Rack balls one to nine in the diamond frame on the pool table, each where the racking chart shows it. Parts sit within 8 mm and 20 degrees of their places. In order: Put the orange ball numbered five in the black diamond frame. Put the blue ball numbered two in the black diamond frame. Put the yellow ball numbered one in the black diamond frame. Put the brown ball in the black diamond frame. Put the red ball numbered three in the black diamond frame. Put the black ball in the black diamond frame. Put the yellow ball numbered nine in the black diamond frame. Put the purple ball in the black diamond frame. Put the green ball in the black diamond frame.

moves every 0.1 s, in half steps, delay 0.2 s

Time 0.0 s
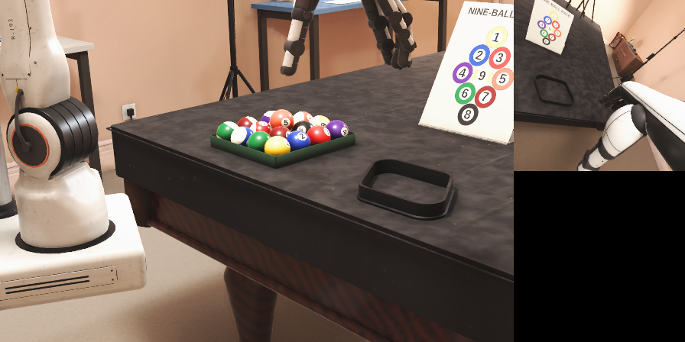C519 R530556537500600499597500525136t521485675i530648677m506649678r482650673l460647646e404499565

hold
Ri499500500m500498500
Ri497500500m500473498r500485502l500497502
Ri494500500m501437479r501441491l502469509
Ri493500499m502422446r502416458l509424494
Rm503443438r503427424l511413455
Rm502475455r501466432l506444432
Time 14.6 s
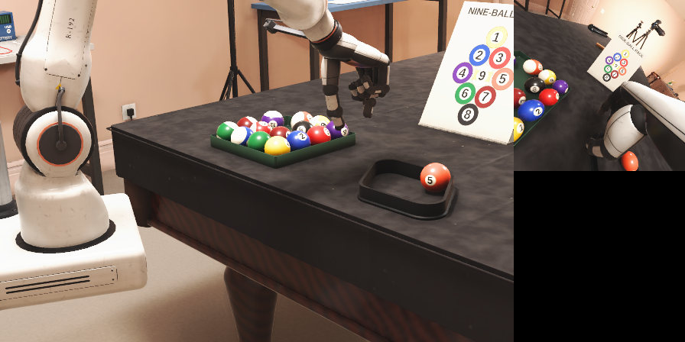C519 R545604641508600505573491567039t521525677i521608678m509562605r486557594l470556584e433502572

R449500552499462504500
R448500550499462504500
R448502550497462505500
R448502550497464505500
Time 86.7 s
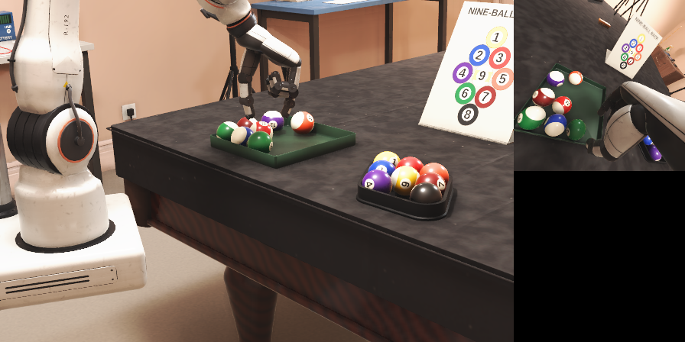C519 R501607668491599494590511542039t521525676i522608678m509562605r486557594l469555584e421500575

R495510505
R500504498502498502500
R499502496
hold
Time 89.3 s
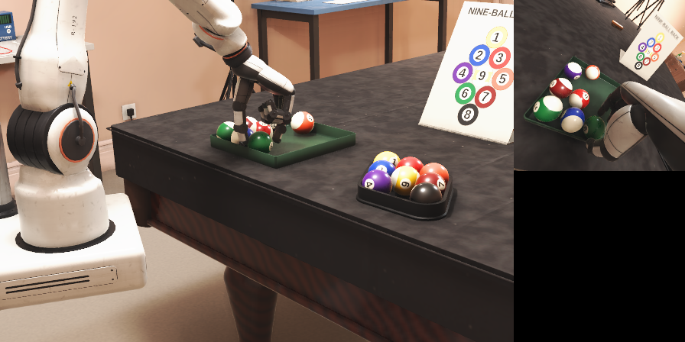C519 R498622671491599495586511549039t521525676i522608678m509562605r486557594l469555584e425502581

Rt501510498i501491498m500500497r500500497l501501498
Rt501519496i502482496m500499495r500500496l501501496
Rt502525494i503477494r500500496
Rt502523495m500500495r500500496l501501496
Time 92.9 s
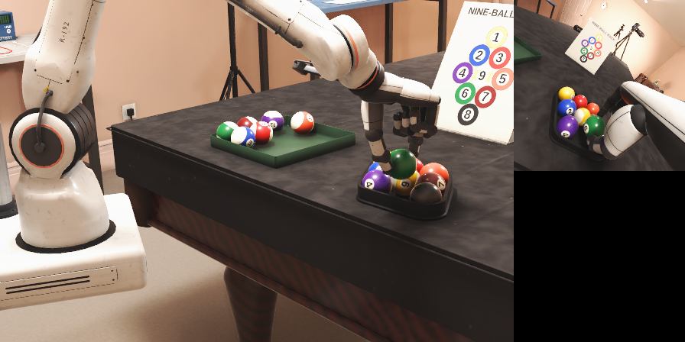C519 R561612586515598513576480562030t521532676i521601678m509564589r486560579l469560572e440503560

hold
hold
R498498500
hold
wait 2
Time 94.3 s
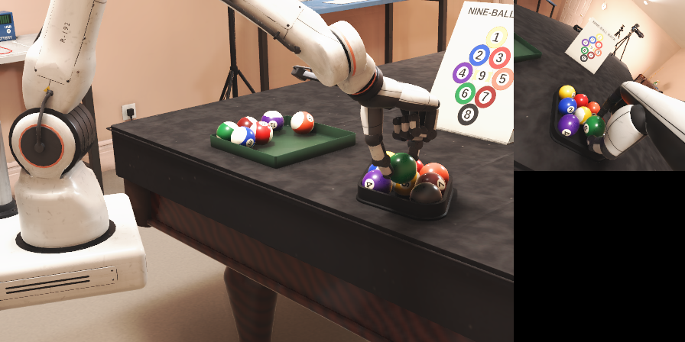C519 R561613586516598513576479562030t521532676i521601678m509564589r486560579l469560572e440504560

R498526500
R498524500
R498518498
R498512498
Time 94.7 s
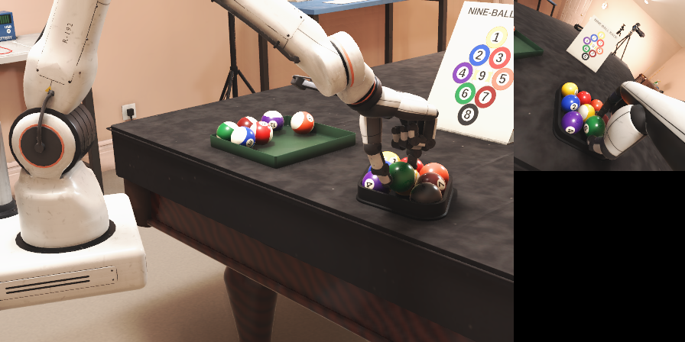C519 R560618586516598513576480562030t521532676i521601678m509564589r485561580l469560572e443504560

R498510498
R498504500502500500500
hold
hold
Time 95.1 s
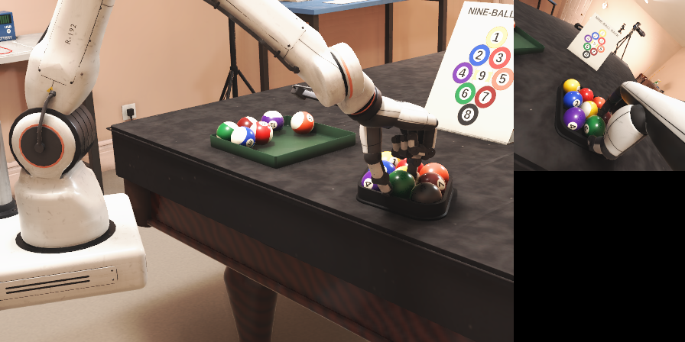C519 R560621586516598513576479562030t520532676i521601678m509564589r485561580l469560572e445505560

R500502500t502519496i503482496
Rt501506499i501494499
Rt500499500i500501500
R498500500
R498490498t500498500i500501500
R496474499t500496500i500503500
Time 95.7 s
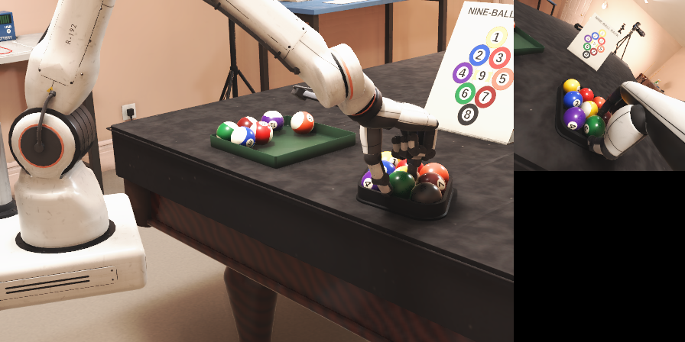C519 R560621586516598513576479562031t520531676i521603678m509564589r485561580l469560572e445505559

R491448498t501494500i500506500m500499505r500498503l501498503
R483428497m500498510r501496505l500498504
R469414496m500497511r500497509l501497508
R456408492m500499510r500499506l500499504
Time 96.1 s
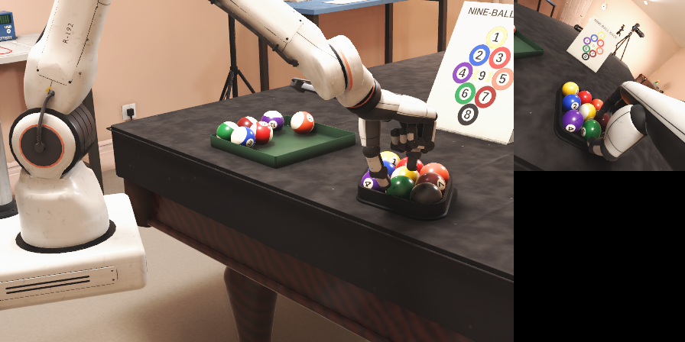C519 R560616586516598514576479562036t520528676i521605678m509564590r485560580l469560573e441504560

R443408490m500500506r500500504
R435414488m500501504r500500503l500500502
R429422489r500500503
R431430489m500500502r500500503
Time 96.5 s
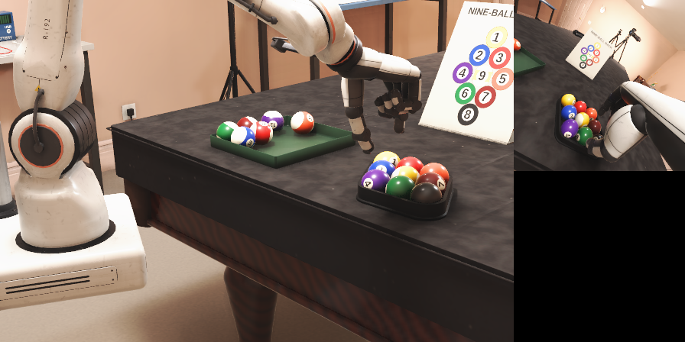C519 R551597585517598514576478561039t521525676i521608678m509562603r486557588l469557579e424500561

R441444489499498504500r500500503l501500502
R456462492r500500503l501500502
R473480495
R487492496l500499501
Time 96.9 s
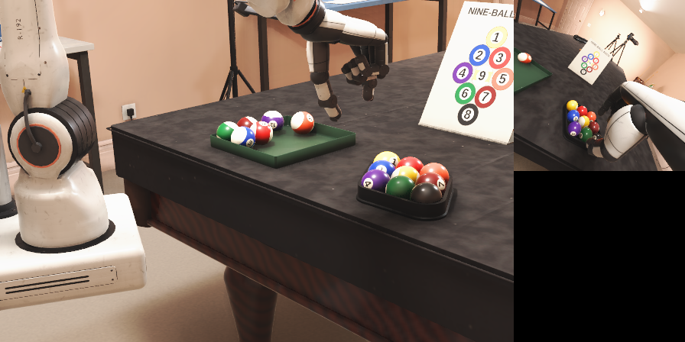C519 R537582582518597514576478562039t521525676i521608678m509562605r486557592l469557582e406499563

Rl500499501
R500498500
Rl501499501
hold
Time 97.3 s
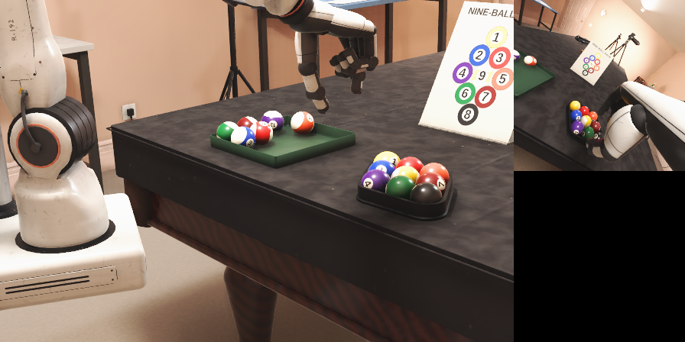C519 R533579582516598513576479562039t521525676i521608678m509562606r486557594l469556584e402499563

hold
hold
hold
R500500498
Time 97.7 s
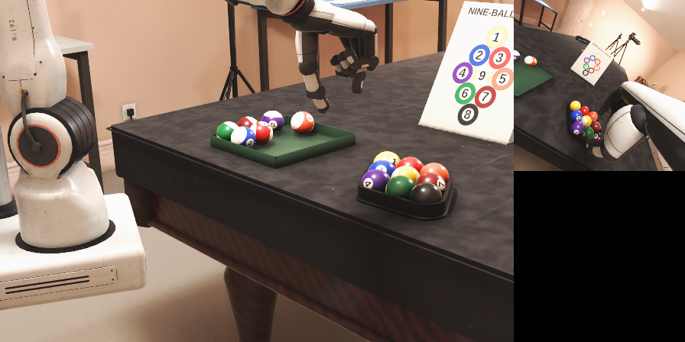C519 R533579582516598513576479562039t521525676i521608678m509562606r486557594l470555585e402499563

hold
hold
hold
hold
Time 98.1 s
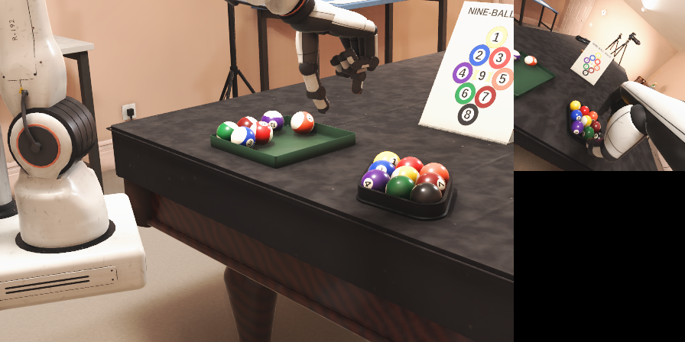C519 R533579582516598513576479562039t521525676i521608678m509562606r486557594l470555585e402499563

done
